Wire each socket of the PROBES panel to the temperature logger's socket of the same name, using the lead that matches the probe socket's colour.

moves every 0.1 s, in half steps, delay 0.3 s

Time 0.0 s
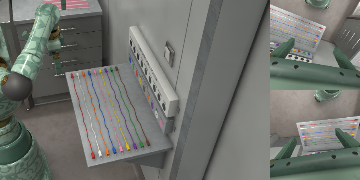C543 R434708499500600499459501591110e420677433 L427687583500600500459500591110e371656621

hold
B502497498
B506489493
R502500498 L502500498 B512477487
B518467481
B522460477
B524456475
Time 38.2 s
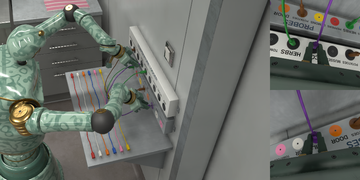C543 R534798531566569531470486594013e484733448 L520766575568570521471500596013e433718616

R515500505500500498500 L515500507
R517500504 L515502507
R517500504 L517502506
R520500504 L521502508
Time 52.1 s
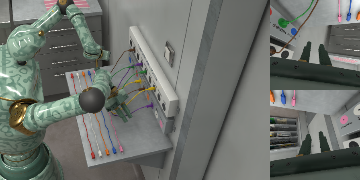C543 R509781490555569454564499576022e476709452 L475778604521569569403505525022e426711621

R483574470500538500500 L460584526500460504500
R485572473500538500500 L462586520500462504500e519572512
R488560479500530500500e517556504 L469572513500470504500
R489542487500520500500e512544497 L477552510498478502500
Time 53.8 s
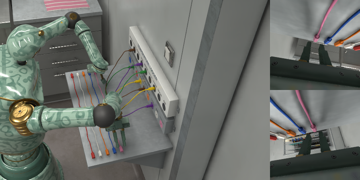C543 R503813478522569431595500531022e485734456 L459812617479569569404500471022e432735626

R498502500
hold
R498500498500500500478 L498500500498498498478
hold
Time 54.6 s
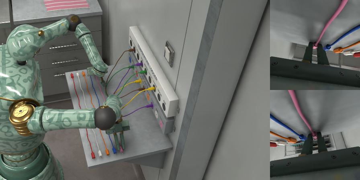C543 R502818478522570432595500530013e486737456 L459816617479570568404500471014e432739626

R504462504500490498500 L503458494500508498500
R509448507500480498500 L508428483500518500500
R513440513500470498500 L516408474500528500500
R517436514502466498500 L523402466500534500500
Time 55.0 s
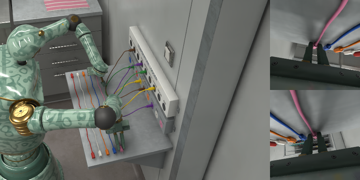C543 R503816478523570432595500532013e486736456 L459815617480570569404500472013e432737626

R517436514502464496500e489468489 L526408459500536500500e490434481
R517438514502464496500e482452478 L531416451500538500500e493442475
R517438514502464498500 L537426444500538500500e499452470
R518434516502464498500 L542434436500538500500
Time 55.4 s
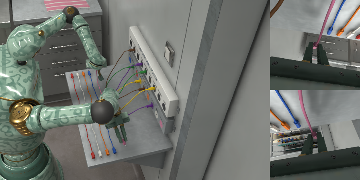C543 R506805480536570438587498549013e483725454 L462798612493570571401501490013e430724624

R517440514502464498500 L545448429500538500500
R521444514502464498500 L555458424502536500500
R521448514502464498500 L558466420500536500500
R522456516504464498500 L560468416500536500500
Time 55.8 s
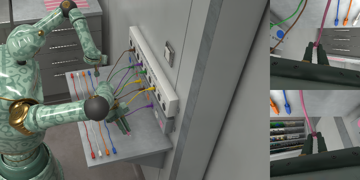C543 R509791484553570451571496570013e479715449 L470782600513570570402500518013e429713618

R524468516504464498500 L558470416500536498500e522496454
R530482515502464498500 L560472416500536498500e522504460
R534494517502464498500 L560474416500538500500e520502458
R536506519504464500500 L560472416500538498500
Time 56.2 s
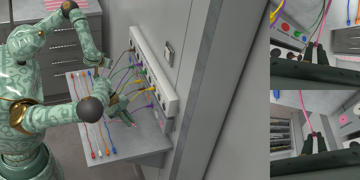C543 R514781487565570468550493587013e474709440 L482774583530570565410500543013e434708607

R536518517504464500500 L560472416500536498500
R540530518504464500500 L560472418498536498500
R544540518504462498500 L562474420498536500500
R544546520504462500500 L565478427500538500500
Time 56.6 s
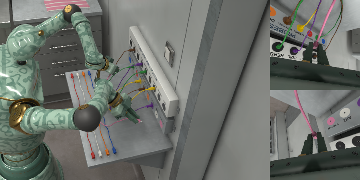C543 R521779491571569488525491596013e473712432 L494769565547569555424500565013e438708597

R542546518504464500500 L568486439500538498500
R542546518504464500500 L575498463500538498500e520538498
R540542518504466500500 L579510484500536498500e519548514
R534534515502472500500 L568516501500530498500
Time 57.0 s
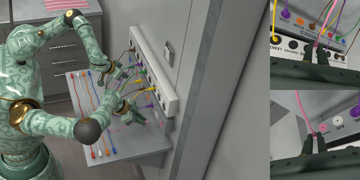C543 R530787495572569509499489599013e474721425 L507764548559570541444499583013e441709588

R523524512502480500500 L551516509500520498500
R511510505502490500500 L525506510500510498500
R502502502 L506502503
hold
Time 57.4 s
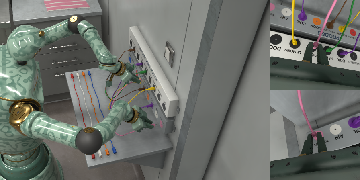C543 R538796498568569527476487596013e475730422 L522765542568570524466500594013e445718588

hold
hold
hold
R500500502 L500500502
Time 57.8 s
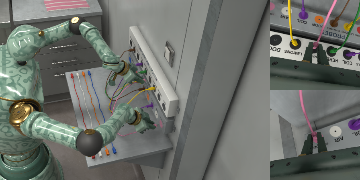C543 R540797499566568530471486595013e475731422 L526766543569569521471500596013e445720590

R503500506500498502500 L505500506500500502500
R505500508 L509502507
R507500507 L509502505
R509500505 L509502505500502500500
R508498503 L509500505
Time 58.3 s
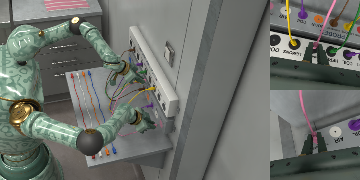C543 R540798500566569531471486595013e476731422 L527766544569570521470500596013e445720590

R508498503 L509500505
R508498503 L508498503
R510500503 L513500505
R510500503 L515502507
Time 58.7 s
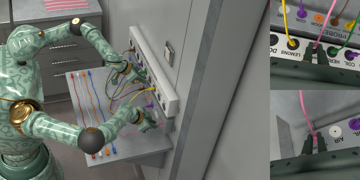C543 R542798501565569531471486595013e477731424 L529767545568570520471500596013e446721590

R510500503 L513502505
R513500505500500498500 L513502505
R515500505 L515502507
R515500505 L517502508
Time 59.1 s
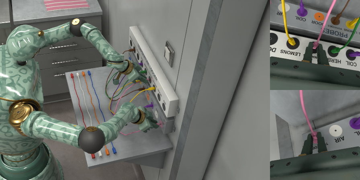C543 R544798501565569531471486595013e477731425 L530766545569570520472500596013e446722589

R517500506 L519504508
R521500506 L521504510
R523500508 L523504510
R527502507 L523504512
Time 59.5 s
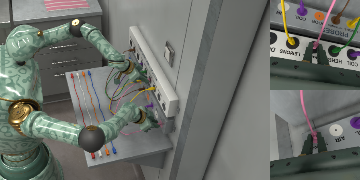C543 R545798501565570530471486595013e478731426 L531766545568570520471500596013e446722588

R525502508 L525504512
hold
hold
R508502501 L513504507
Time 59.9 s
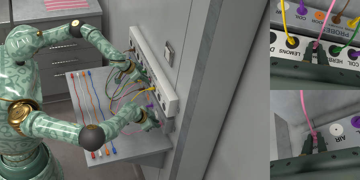C543 R546798502565570530471486595013e478732427 L532766546568571520471500596013e447723588

R498502498502500498510 L500504504500500496510
R496502498502500498509 L498504504500500496509
hold
hold
R496494498500502500500 L494494497
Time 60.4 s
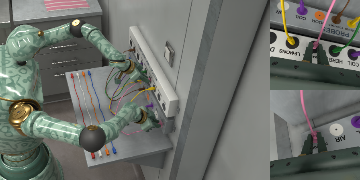C543 R546798502565569531470486594015e478732426 L532766546568571520471500596015e446722589

R487486493500504500500 L483484494500496500500
R475474488498508500500 L469472493500492500500
R462462484498520500500 L449462497500482500500
R454454482498530498500 L435464508500470500500
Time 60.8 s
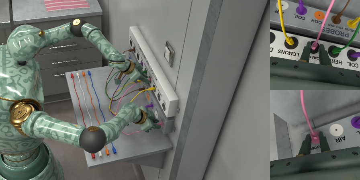C543 R546798502566569531471486595022e478732426 L532767546569570520471501596022e446722589

R452450481496534498500 L428480529500464500500
R452450479496536500500 L428498549500462500500e483472516
R452452481496536500500 L428514565500462502500
R452454481496538500500 L429524575500462502500
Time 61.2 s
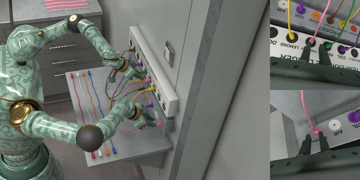C543 R539791498569569521483487598022e475727424 L523760546566570529459501591022e443714588

R452460479496538500500 L431528577500462500500
R452470479496536502500 L431530577500462500500
R454482478496536502500 L431532577500462502500
R456492480496538502500 L431530579500462502500
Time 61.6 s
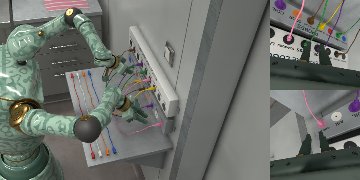C543 R529781494572569501509489599022e473717427 L508763559556570545437500577022e439709594

R458502480496538500500 L429530579500462502500e482504544
R458514480496538502500 L429530579500462502500e482508546
R460526478496536502500 L429532579500462502500e480508546
R462536478496536502500 L431530579502462502500e480508542
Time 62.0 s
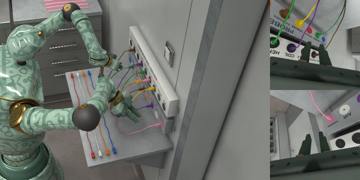C543 R520776490569569481534492594022e473710434 L494769575542570558418501558022e435708602

R462548480496536502500 L431534575502462502500
R464554479496536502500 L431540573500462500500
R466556479498536502500 L432548567500462500500
R466556477498536502500 L435554559500460502500
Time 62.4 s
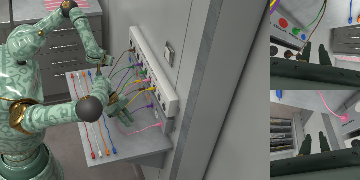C543 R511781485561569462558494582022e475709442 L480775592525570567406500534022e431709612

R464556477498536504500 L438564546500462502500
R466558479498536504500 L440572540500462500500
R466556479498536502500 L443578532500462500500e503564530
R466552479498534502500 L448580525500464500500e505568526
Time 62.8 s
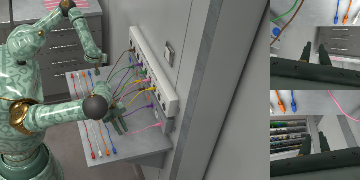C543 R504793481547569446577497564022e479715449 L466785606505570572400500507022e428714621

R472542483500526502500 L457568516500472502500e504556518
R481528488500518502500 L469548509500480500500e501540512
R489514493500510502500 L484526504500490500500e501522506
Le500508502
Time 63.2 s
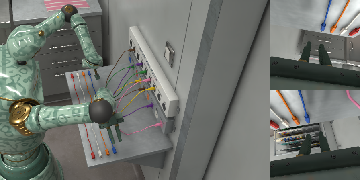C543 R497805476530569435591499542022e483725453 L454801613485570570402500480022e428727627

R500500500
L498498498
R498502500 L498500498
R498510502 L500510498
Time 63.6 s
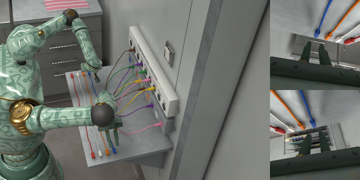C543 R494809475523570432594500533022e484728453 L451808615479569569404499471022e428732628

R498522504500502498500 L500522498500500498500
R500530504 L500530500
R500530502 L500532500
R500526500 L500526500
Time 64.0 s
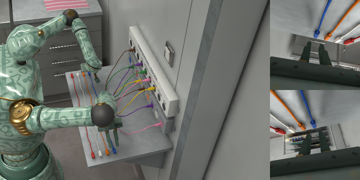C543 R494810475524570432594501533022e484729453 L451809614479570569404499471022e429733628

R500522500 L498520498
R500512500 L498510500
L498504500
hold
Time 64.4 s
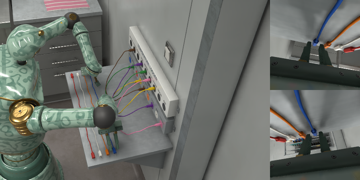C543 R494816475523569432595500532022e485734455 L451815614479570569404500471022e430737628

R498500500500500500478 L500500498502500500478
hold
R500500500
hold
